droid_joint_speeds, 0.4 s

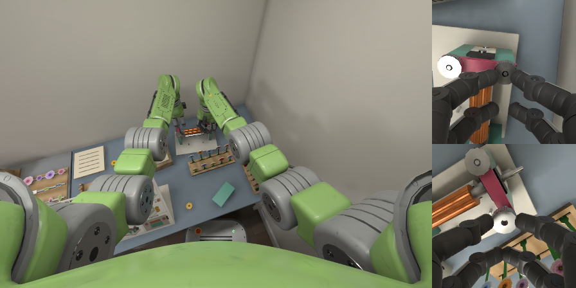R joints -24 37 26 20 152 102 -81, 583 41 143, -6 3 -100, -30 -96 -2, 18, tips 18 -16 146, 18 18 146, -18 4 145, -18 -7 145. L joints -1 32 26 26 149 101 -16, 633 188 130, 0 0 -100, 97 25 0, 10, tips 19 13 146, 18 -13 146, -18 -12 146, -18 13 146. Torso joints 847. Base. Head 0 62. Camera 100 1 895, 47 0 -88, 0 -100 0

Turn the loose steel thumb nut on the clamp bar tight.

[0.00, 0.00, 0.00, 0.00, 0.00, 0.00, 0.00, 0.97, 0.000, 0.000, 0.000, 0.000, 0.000, 0.000, 0.000, 0.000, 0.000, 0.000, 0.000, 0.000, 0.05, 0.27, -0.41, 0.12, 0.02, -0.03, 2.13, 0.92, 0.000, 0.000, 0.000, 0.000, 0.000, 0.000, 0.000, 0.000, 0.000, 0.000, 0.000, 0.000, 0.000, 0.000, 0.000, 0.000, 0.00, 0.00]
